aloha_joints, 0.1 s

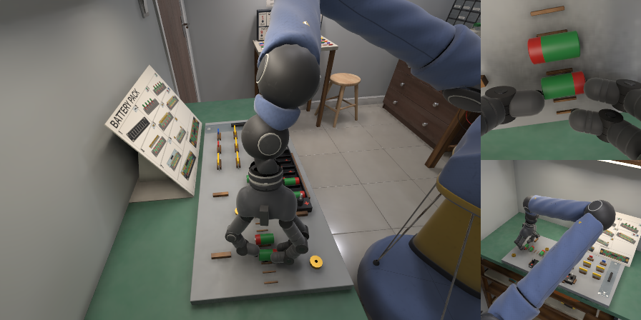R joints -48 135 47 110 -54 22 16, 770 -273 868, 13 22 -97, -74 67 5, 28, tips 0 -26 158, 15 30 161, -15 19 156. Torso joints 469. Base. Camera 930 -92 1332, -40 -66 -64, -83 55 -5
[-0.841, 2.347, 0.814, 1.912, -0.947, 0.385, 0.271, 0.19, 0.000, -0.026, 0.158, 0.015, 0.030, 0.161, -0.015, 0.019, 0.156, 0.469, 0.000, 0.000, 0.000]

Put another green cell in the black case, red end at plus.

[-0.786, 2.324, 0.807, 1.933, -0.975, 0.414, 0.265, 0.09, 0.000, -0.020, 0.156, 0.015, 0.018, 0.157, -0.015, 0.019, 0.157, 0.469, 0.000, 0.000, 0.000]
